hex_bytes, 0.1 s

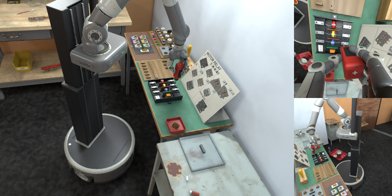R 264 868 1102, 10 100 2, 94 -10 32, 35, tips 0 -13 177, 30 25 182, 0 46 182, -30 30 182. Base. Camera 1081, 6 72 69, 100 -9 0

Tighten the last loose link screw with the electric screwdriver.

800800800800800800DD7800800800800800800800800800800800800800800800
